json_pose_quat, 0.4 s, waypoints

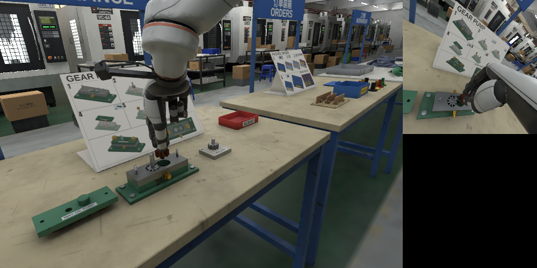R 668 257 108, 8 -2 -100, 96 -25 8, 0, tips 22 55 176, 34 77 178, 9 76 178, -14 59 80, -31 59 73. Camera 150 441 336, 80 -47 -36, -52 -86 -4
{"arm": {"position": [0.668, 0.257, 0.108], "rotation": [0.034, 0.790, 0.612, 0.024], "gripper": 0.000, "thumb": [0.022, 0.055, 0.176], "index": [0.034, 0.077, 0.178], "middle": [0.009, 0.076, 0.178], "ring": [-0.014, 0.059, 0.080], "little": [-0.031, 0.059, 0.073]}}

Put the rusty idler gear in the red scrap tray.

{"arm": {"position": [0.668, 0.257, 0.133], "rotation": [0.034, 0.790, 0.612, 0.023], "thumb": [0.022, 0.065, 0.173], "index": [0.033, 0.072, 0.176], "middle": [0.009, 0.071, 0.176], "ring": [-0.015, 0.061, 0.079], "little": [-0.030, 0.059, 0.073]}}
